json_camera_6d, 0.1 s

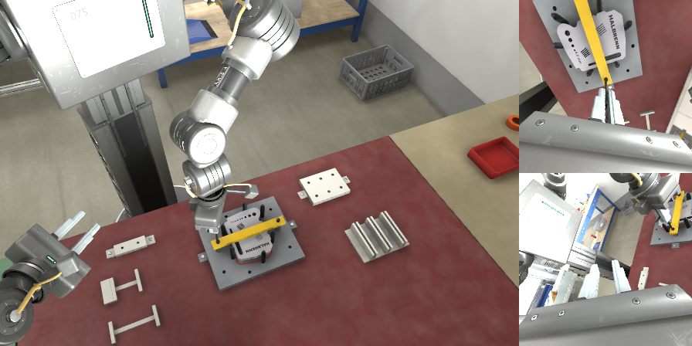R -313 92 686, 21 -49 84, 67 70 25, 24. L -105 123 889, -3 61 79, -13 78 -61, 5. Camera 911, 2 -61 -79
{"right": {"position": [-0.313, 0.092, 0.686], "rotation": [0.714, -0.513, -0.476, 0.669, 0.701, 0.247], "gripper": 0.024}, "left": {"position": [-0.105, 0.123, 0.889], "rotation": [0.991, 0.124, -0.058, -0.134, 0.779, -0.613], "gripper": 0.005}}

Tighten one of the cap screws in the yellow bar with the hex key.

{"right": {"position": [-0.313, 0.093, 0.685], "rotation": [0.714, -0.513, -0.476, 0.669, 0.701, 0.247], "gripper": 0.024}, "left": {"position": [-0.105, 0.124, 0.892], "rotation": [0.903, 0.355, -0.242, -0.429, 0.706, -0.564], "gripper": 0.000}}
